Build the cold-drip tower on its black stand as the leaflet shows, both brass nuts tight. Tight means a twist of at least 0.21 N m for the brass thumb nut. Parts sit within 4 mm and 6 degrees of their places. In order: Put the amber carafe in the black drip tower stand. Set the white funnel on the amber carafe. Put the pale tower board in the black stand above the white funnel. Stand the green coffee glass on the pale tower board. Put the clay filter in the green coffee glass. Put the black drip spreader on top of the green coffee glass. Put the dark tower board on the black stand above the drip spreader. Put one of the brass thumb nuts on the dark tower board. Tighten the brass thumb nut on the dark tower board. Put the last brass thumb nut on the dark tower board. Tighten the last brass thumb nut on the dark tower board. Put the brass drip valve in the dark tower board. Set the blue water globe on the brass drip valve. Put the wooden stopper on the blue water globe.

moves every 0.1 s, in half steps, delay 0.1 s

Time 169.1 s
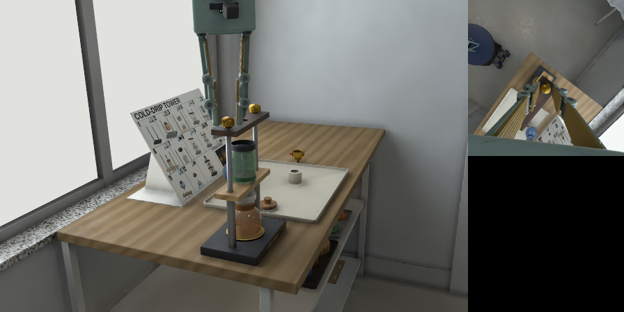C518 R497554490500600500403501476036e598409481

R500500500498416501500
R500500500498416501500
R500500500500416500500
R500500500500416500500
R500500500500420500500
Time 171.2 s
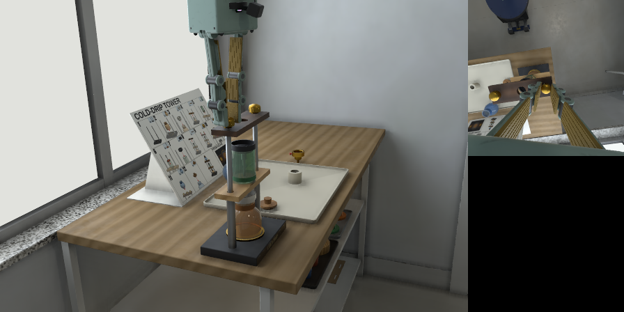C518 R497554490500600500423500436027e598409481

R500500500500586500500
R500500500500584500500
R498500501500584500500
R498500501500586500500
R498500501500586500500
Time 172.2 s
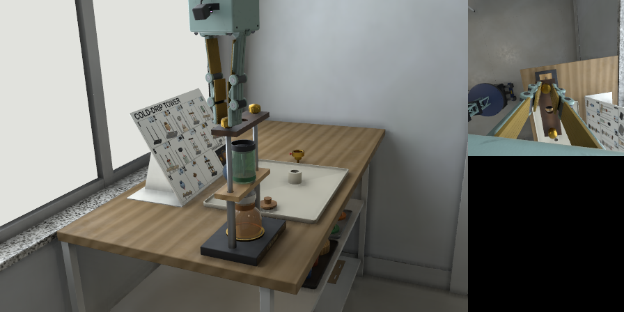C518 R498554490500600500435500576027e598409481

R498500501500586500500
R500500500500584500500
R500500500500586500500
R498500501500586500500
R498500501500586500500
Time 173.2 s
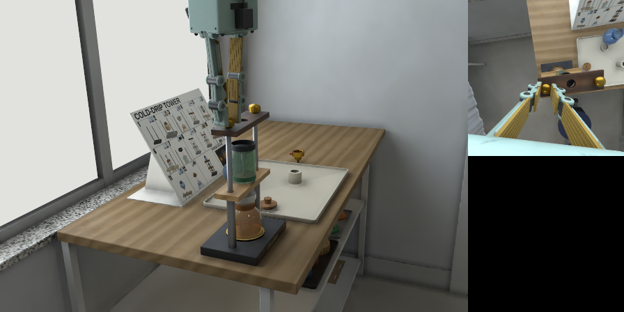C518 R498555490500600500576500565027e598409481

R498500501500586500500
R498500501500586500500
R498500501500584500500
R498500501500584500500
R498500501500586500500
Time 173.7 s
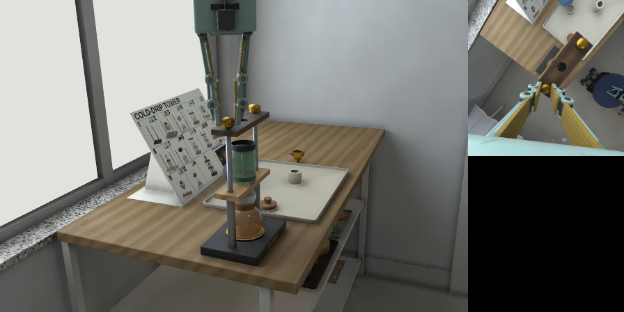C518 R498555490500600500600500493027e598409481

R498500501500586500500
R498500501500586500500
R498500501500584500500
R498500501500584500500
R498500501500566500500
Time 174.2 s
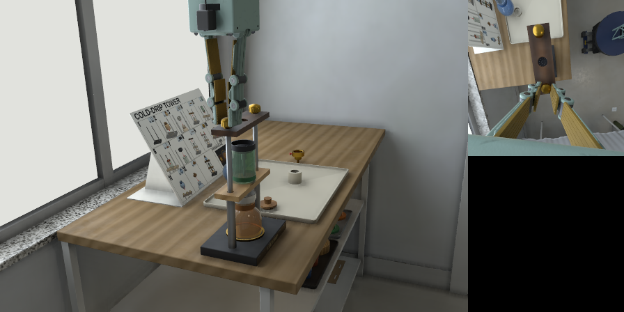C518 R497555490500600500566500425027e598409481

R498500501500534500500
hold
hold
R498500501500500500515
R498500501500500500509
hold
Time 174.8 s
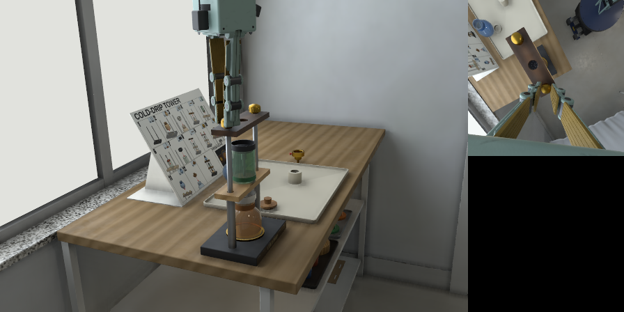C518 R497555490500600500547500412027e598409481

hold
R502500499500492500500
R502500499500464500500
R500500500500434500500
R500500500500416500500
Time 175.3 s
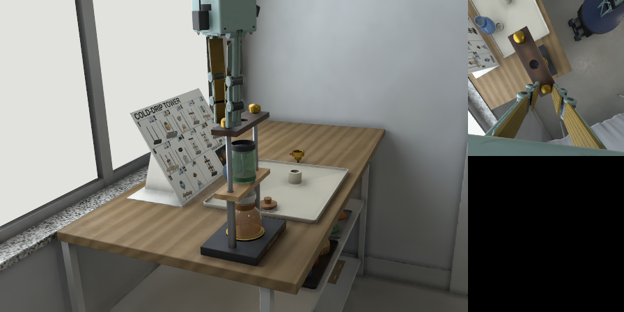C518 R497555490500600500556500417036e598409481

R500500500500414500500
R500500500500414500500
R500500500500414500500
R500500500500414500500
R500500500500416500500
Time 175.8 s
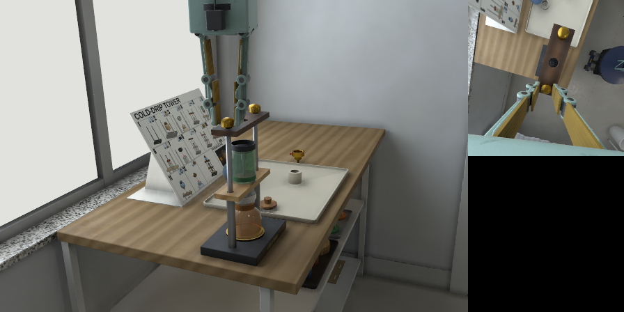C518 R497555490500600500598500480036e598409481

R500500500500416500500
R500500500500414500500
R500500500500414500500
R500500500500416500500
R500500500502416499500
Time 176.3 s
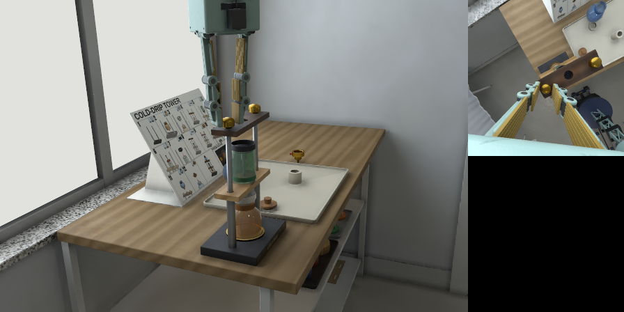C518 R497555490500600500579500561036e598409481

R500500500502416499500
R500500500500414500500
R500500500500414500500
R500498500500414500500
R499500498500416500500
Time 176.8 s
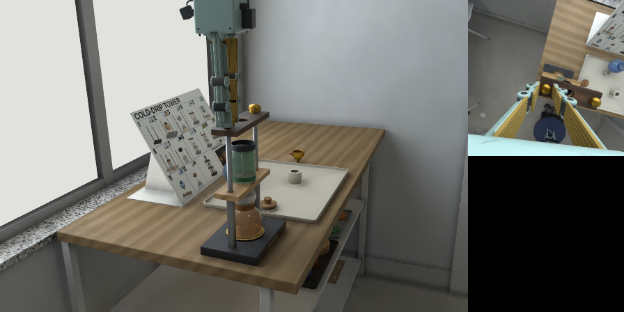C518 R497555490500600500521500598036e598409481

R500502500500416500500
R501500502500414500500
R500500500500414500500
R500500500500416500500
R500500500500416500500
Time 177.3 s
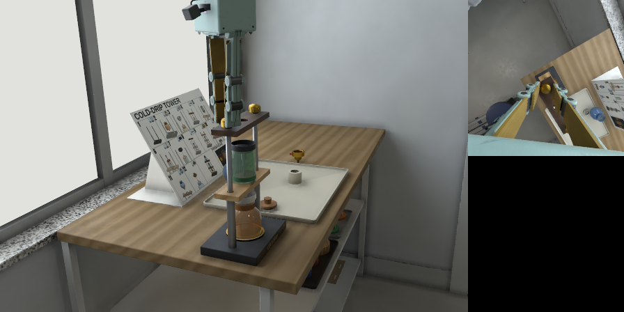C518 R497555490500600500440500580036e598409481

R500500500500414500500
R500500500500414500500
R500500500500416500500
R500500500500416500500
R500500500500416500500
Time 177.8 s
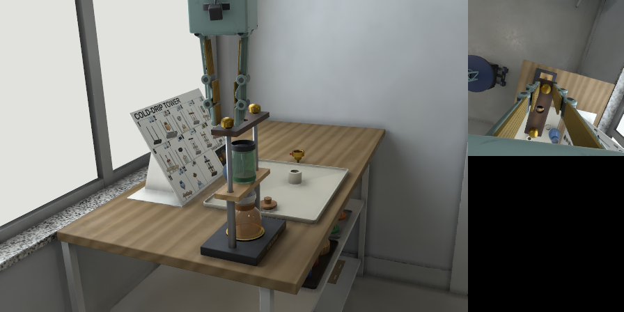C518 R497555490500600500401500515036e598409481

R500500500500414500500
R500500500500414500500
R500500500500414500500
R500500500500416500500
R500500500500416500500
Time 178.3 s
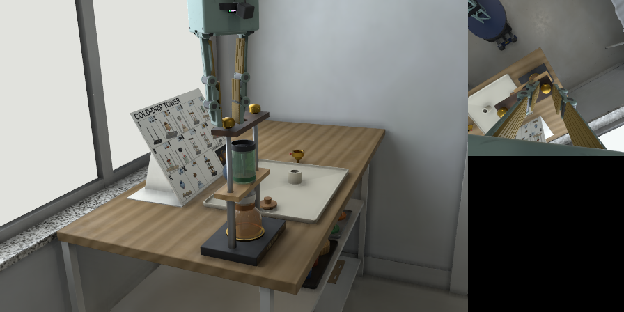C518 R497555490500600500419500441036e598409481

R500498500500416500500
R500500500500420500500
R500500500500448500500
hold
hold
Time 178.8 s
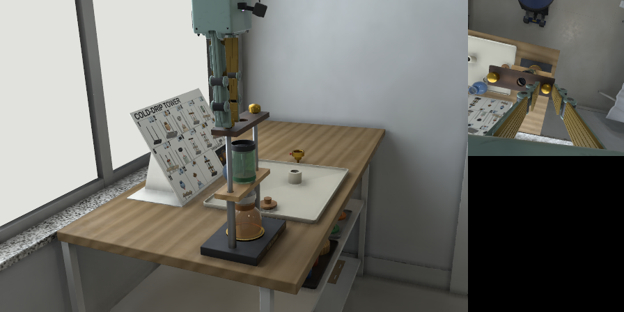C518 R497554490500600500468500405036e598409481

hold
R500500500500500500464
hold
hold
hold
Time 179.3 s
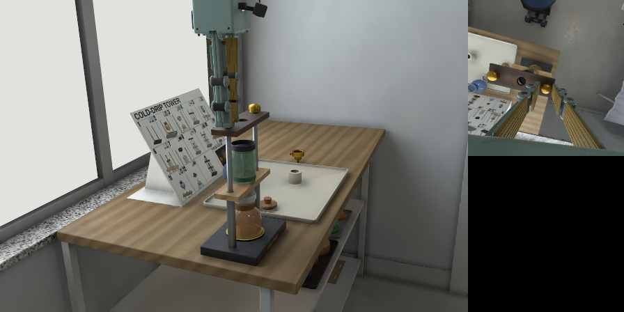C518 R497555490500600500468500405028e598409481

hold
hold
R500500500500520500500
R500500500500552500500
R500500500500576500500
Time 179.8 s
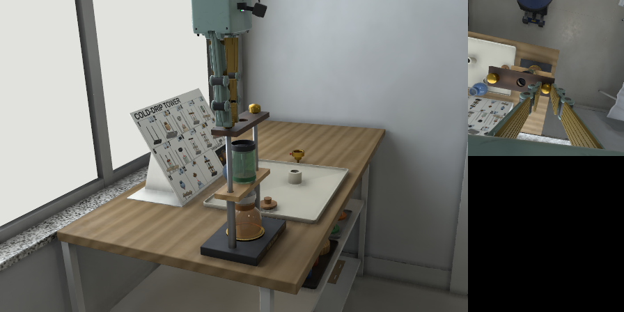C518 R497555490500600500453500412027e598409481

R500500500500584500500
R500500500500586500500
R500500500500586500500
R500500500500586500500
R500500500500586500500
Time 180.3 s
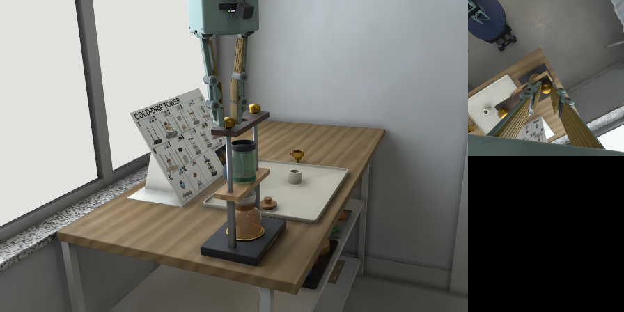C518 R497555490500600500405500470027e598409481

R500500500500584500500
R500500500500584500500
R500500500500586500500
R500500500500586500500
R500500500500584500500
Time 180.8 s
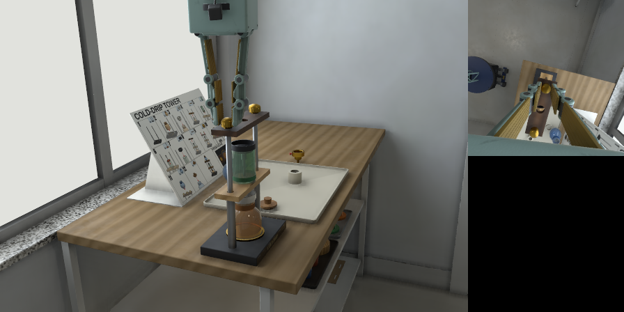C518 R498555490500600500411500546027e598409481

R500500500500584500500
R500500500500584500500
R500500500500586500500
R500500500500586500500
R500500500500586500500
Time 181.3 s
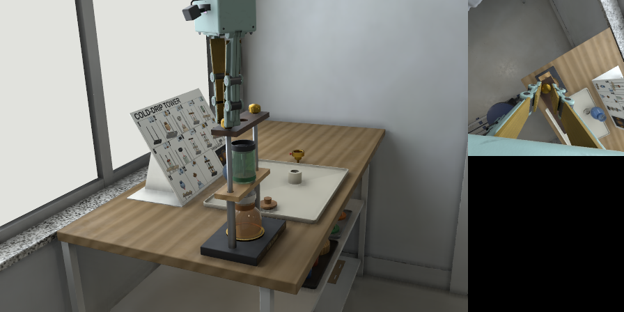C518 R498555490500600500469500595027e598409481

R498500501500584500500
R498500501500584500500
R498500501500584500500
R498500501500586500500
R498500501500586500500
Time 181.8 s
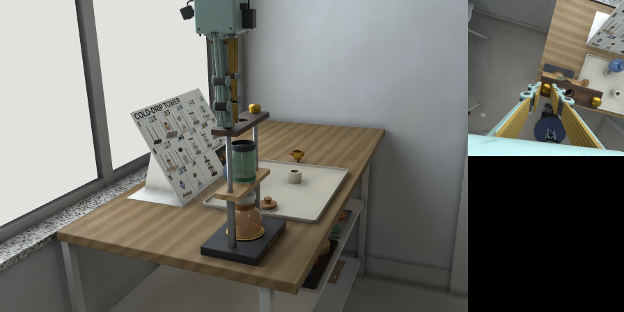C518 R498555490500600500544500590027e598409481

R498500501500586500500
R498500501500584500500
R498500501500584500500
R498500501500586500500
R498500501500586500500
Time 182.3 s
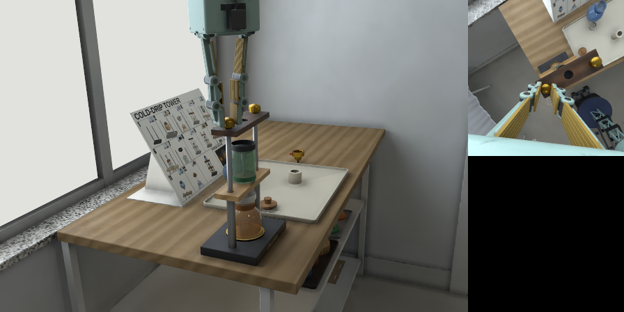C518 R498555490500600500594500533027e598409481

R498500501500584500500
R498500501500584500500
R498500501500586500500
R498500501500586500500
R498500501500586500500
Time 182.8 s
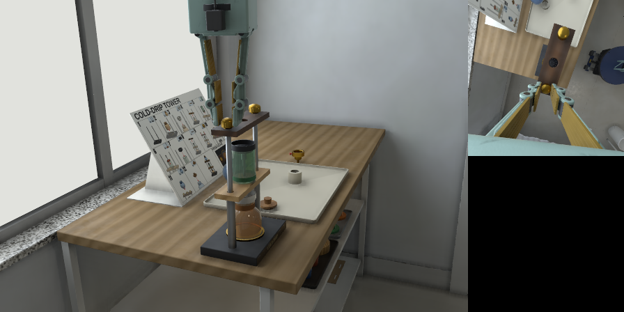C518 R498555490500600500594500465027e598409481

R497500499500584500500
R497500499500562500500
R498500501501530502500
hold
hold
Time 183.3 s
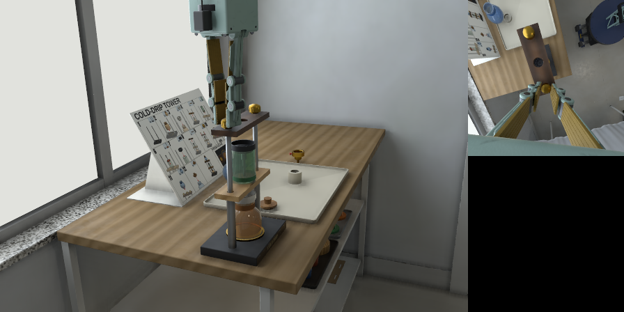C518 R497555490500600500565500424027e598409481

R498500501500522500500
R498500501500542500500
R498500501500552500500
R498500501500550500500
R498500501500550500500
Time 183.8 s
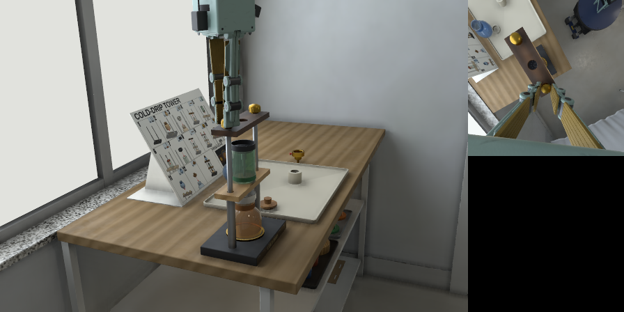C518 R497555490500600500541500409027e598409481

R501500502500548500500
R501500502501530502500
R500500500501514502500
hold
hold
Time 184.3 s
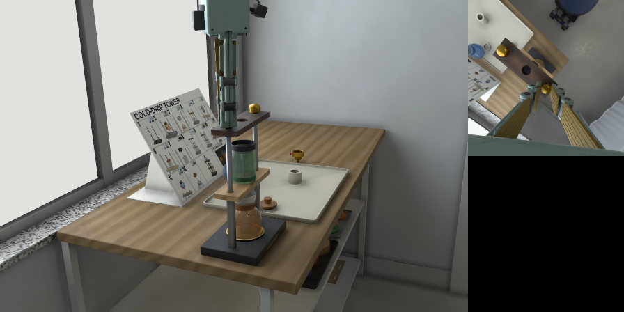C518 R497555490499600500516500401027e598409481

R498500501500502500517
hold
hold
hold
hold
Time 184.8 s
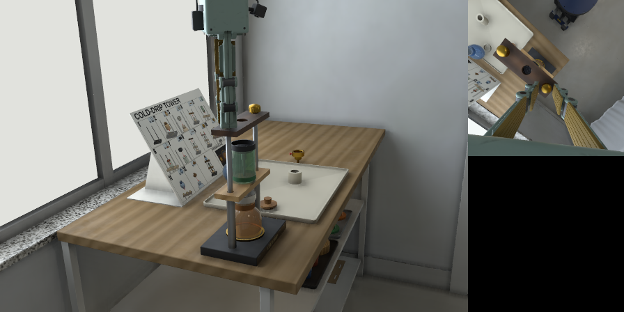C518 R497555490500600500515500401044e598409481

hold
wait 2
R502480499500500500516
R503458501
R514436510
R526434524
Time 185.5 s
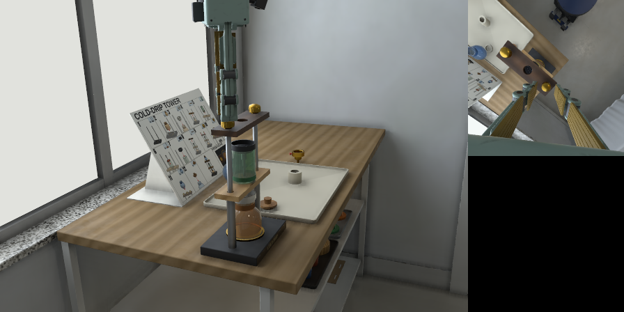C518 R498549490499600500515500401057e600407481

R550444542
R571462557
R583480569501502497500
R586492574
R579504578500502496500
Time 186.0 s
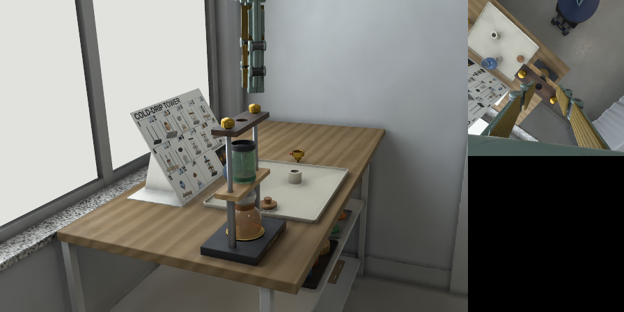C518 R513539503498600500515500401060e613393487

R574512586
R563520590501502497500
R555528593501502497500
R547534598
R539540601502502496500
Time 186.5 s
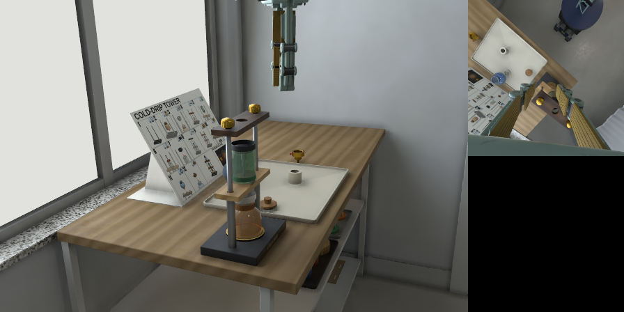C518 R532544528499600499513499401060e622388502

R532542600
R527544601502502499500
R523548601
R520550601503502501500
R516550598504502500500
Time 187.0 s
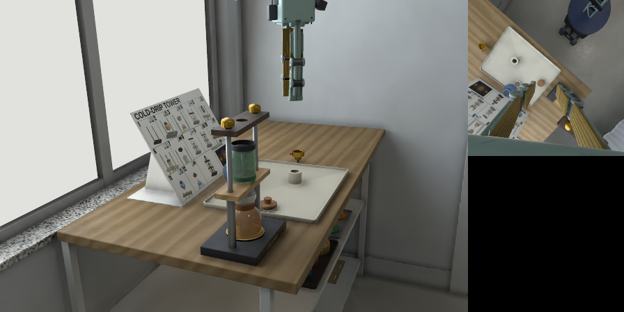C518 R539556554500600498512498401060e621395518

R515550599504504500500
R516550601
R516550601
R516550601
R516550601504502502500
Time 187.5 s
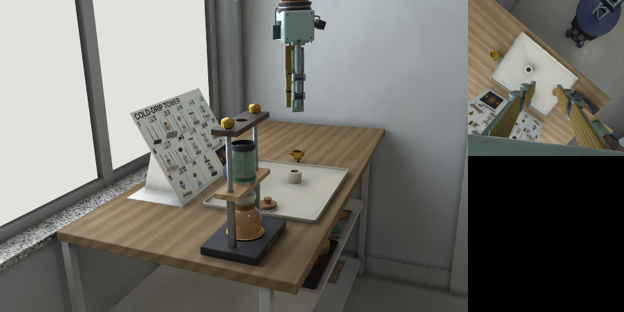C518 R543569580501600498510498401060e618406536

R516550601
R516548601504502502500
R516550601503502501500
R517552603
R516550601506502501500
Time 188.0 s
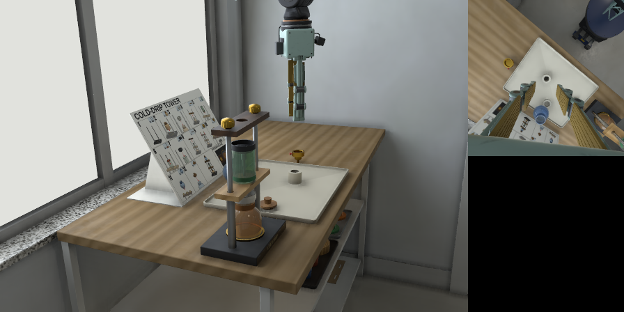C518 R548582606501600498509498400060e618420554

R515550599506502501500
R515552599
R515556599504502502500
R514560598
R513562593504502502500
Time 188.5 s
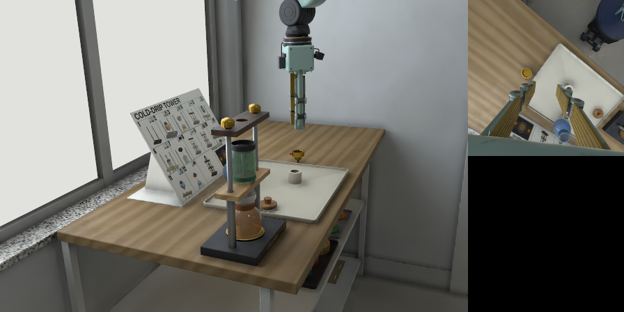C518 R552594629501600498507498400060e619434567

R511570582
R511574571506502501500
R506566548
R501552525
R500528507
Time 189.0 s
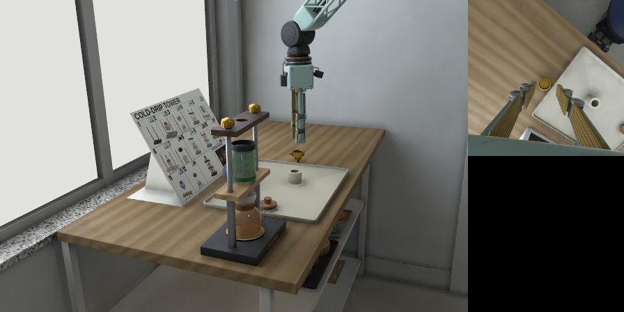C518 R555612647501600498506498400060e619456581

hold
hold
hold
hold
hold
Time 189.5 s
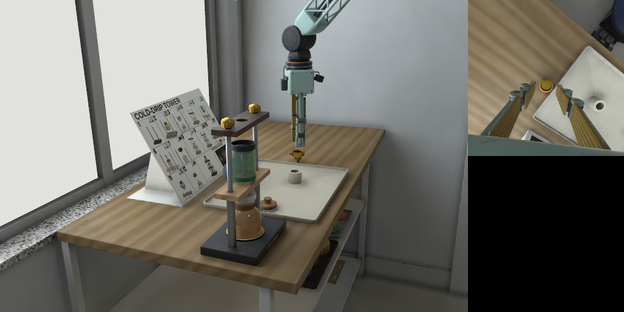C518 R555614648500600500506500400060e619456581

R499512498
R499524498
R500536500
R500536500
R500532500
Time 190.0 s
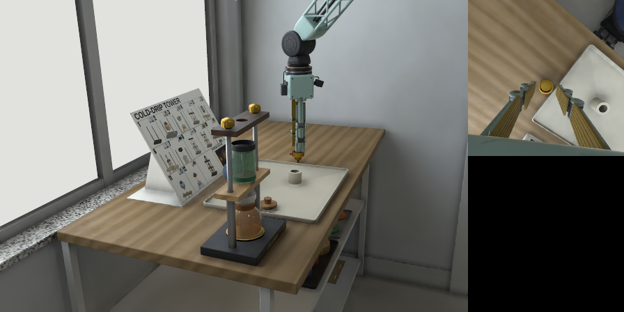C518 R555620647501600500506500400060e618460582

R498524501
R500512500
R500506500
hold
hold
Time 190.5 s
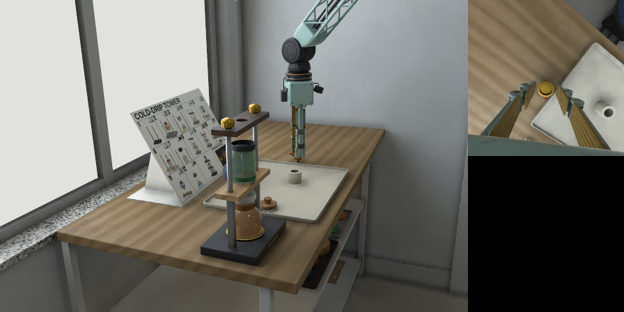C518 R555623647500600500506500400060e617462582

R500500500500500500477
R500500500
hold
hold
hold
hold
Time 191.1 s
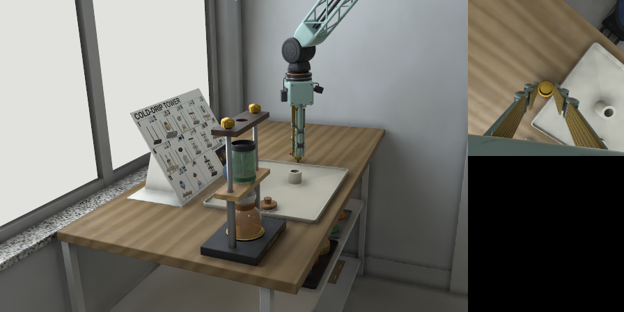C518 R555623648500600500506500400043e617462582

R500498500
R500486500500500500490
R500472500
R500462500
R500460500
R500460500
R500464500
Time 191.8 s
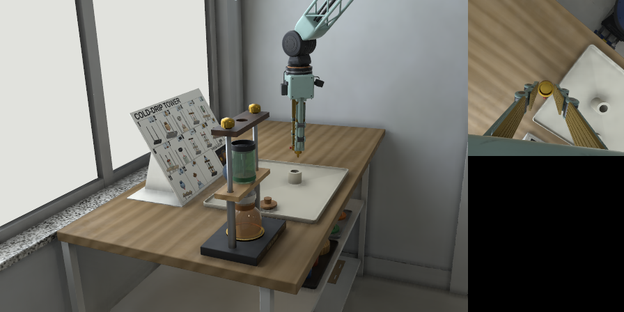C518 R555615647500600500506500400043e619456581

R500478500
R500490500
hold
hold
R495484489500492500500
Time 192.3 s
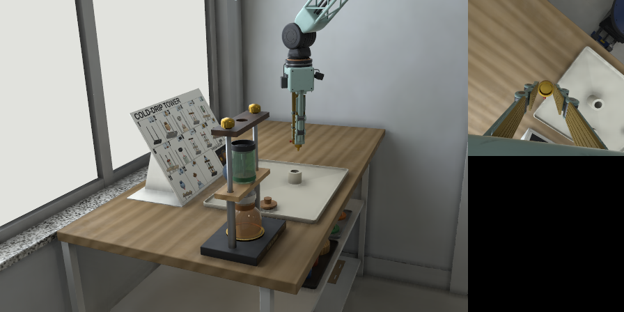C518 R555612647500600500506500400043e619454580

R491468475500482500500
R484450456500472500500
R479448440500466500500
R476448430499462498500
R475448426499460498500
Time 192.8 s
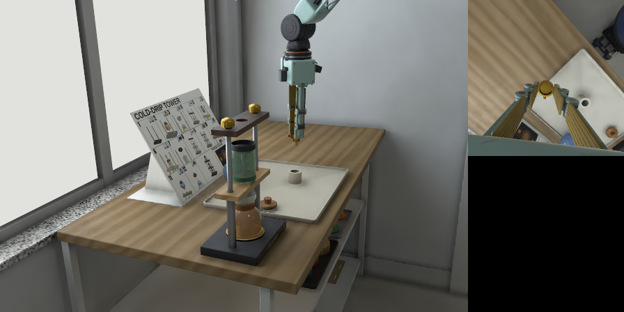C518 R552603639499600501524501403043e619445574

R475452426496462498500
R475452426496462498500
R473454427496462498500
R472454425497462499500
R474454424497462499500
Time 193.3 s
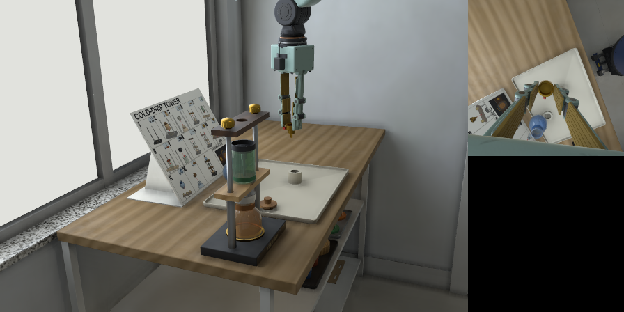C518 R545590618500600501559501419043e615429559

R474456424497460499500
R475454426499460498500
R472454425498462497500
R474454424496462498500
R474456424497462499500
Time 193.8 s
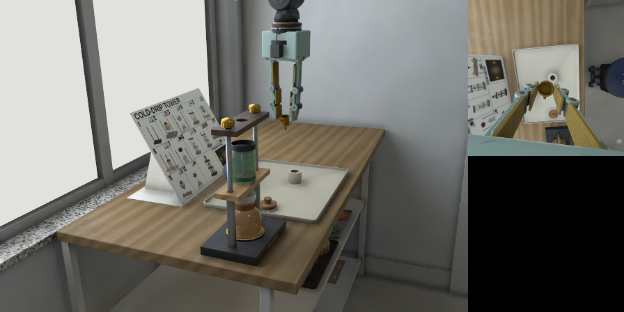C518 R538578599500600501583501444043e614418545

R475454426497462499500
R475454426497462499500
R472456425497462499500
R472456425497462499500
R474454424499462498500
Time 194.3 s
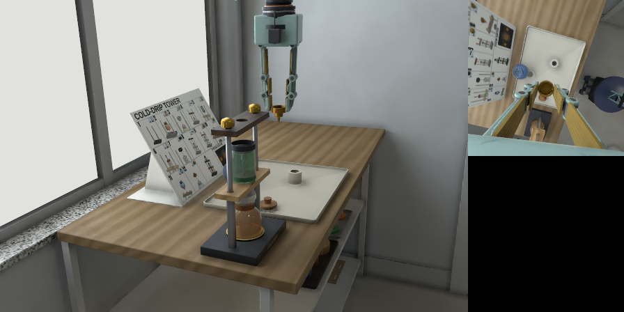C518 R531567579500600501597501477043e613409532

R475454426499462498500
R475456426497462499500
R472456425497462499500
R474454424497462499500
R474454424497462499500
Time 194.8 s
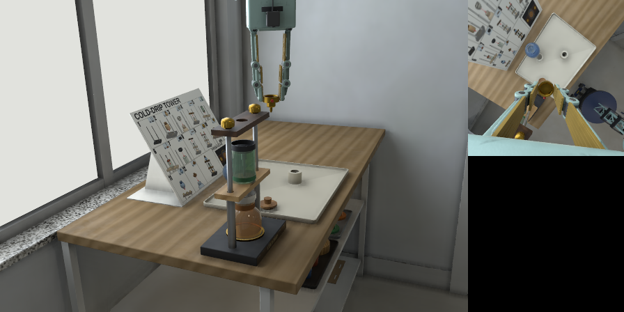C518 R524555560500600501599500511043e613402519

R475454426497462499500
R472456425497460499500
R472456425497460499500
R474456424500462500500
R474454424498462501500
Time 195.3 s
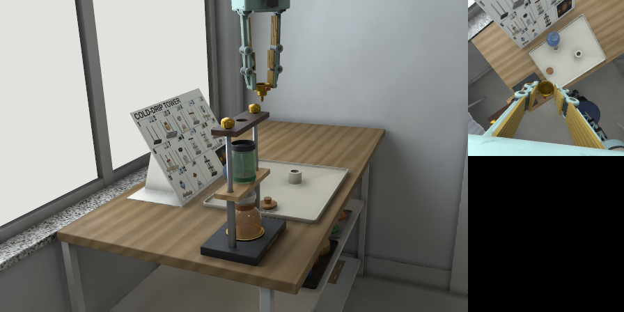C518 R518545542500600500591500543043e613399509

R474458424498462501500
R473464423497462499500
R472470421499462498500
R471484419500462500500
R472500421498464501500
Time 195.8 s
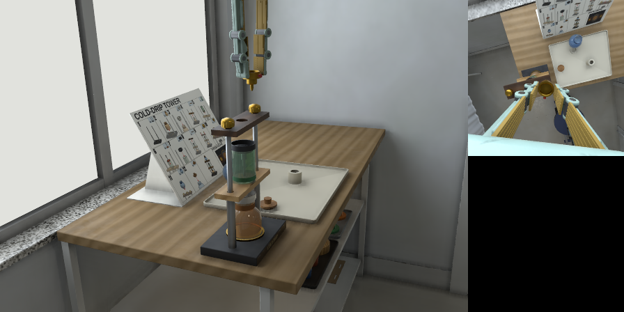C518 R510534520500600501568499573043e612396495

R478528434498464501500
R484550451497466499500
R490560473497472499500
R495550489498482501500
R499526498498490504500
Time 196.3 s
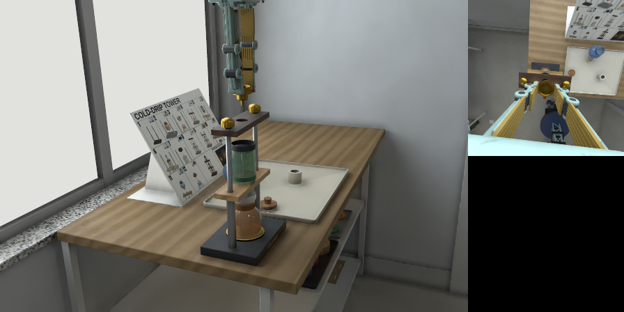C518 R505543507501600501544499590043e606401490

R500510500
hold
hold
R500512500
R502524499
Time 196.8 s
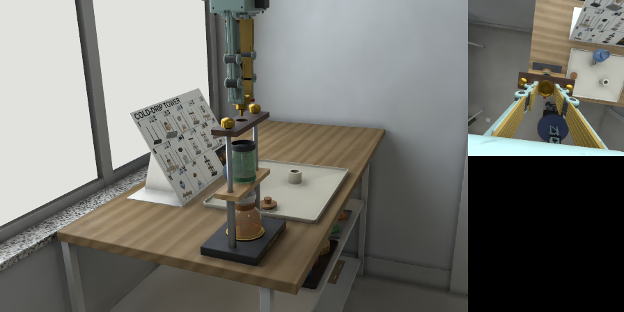C518 R505546507500600500541500591043e606401490

R500534500
R500534500
R500530500
R500528500500502500500
R500516500
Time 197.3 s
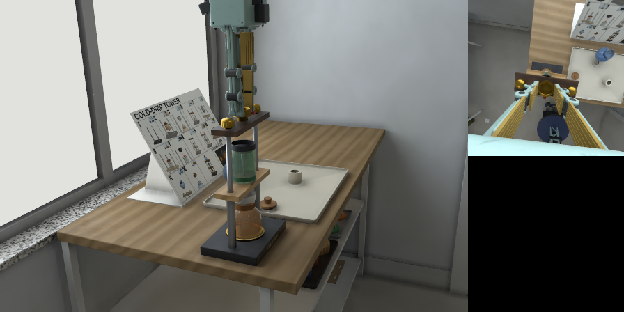C518 R505554507500600500541500591043e602405491

hold
hold
R500500500500500500515
hold
hold
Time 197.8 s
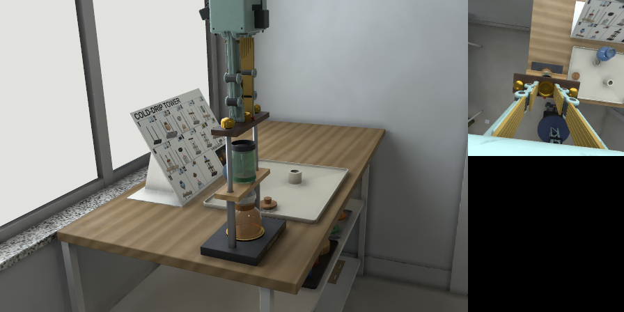C518 R505556507500600500542500591051e602406491

hold
hold
hold
R500480500500500500506
R501456502
R500432512
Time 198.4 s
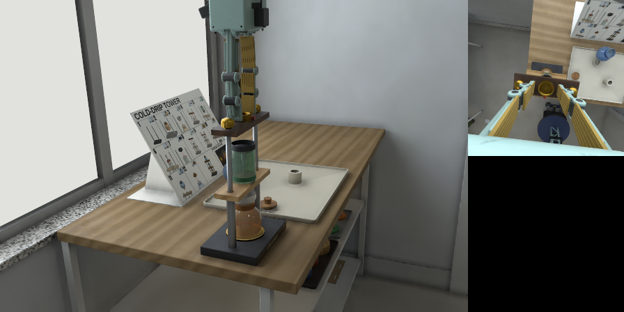C518 R505551507500600500542500591064e604404491

R499426524
R495444548
R497472568
R494510589
R492534601
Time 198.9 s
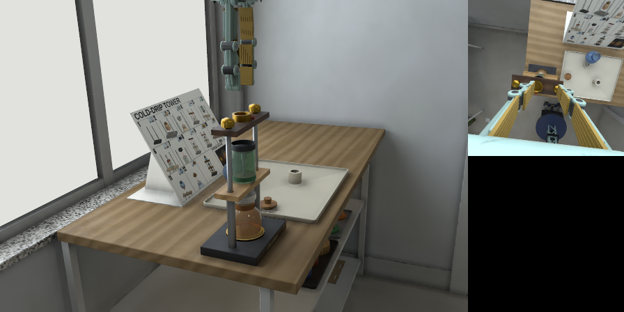C518 R505541520500600500542500591064e607402497

R492552604
R492560601
R496564599
R495566598
R495566598
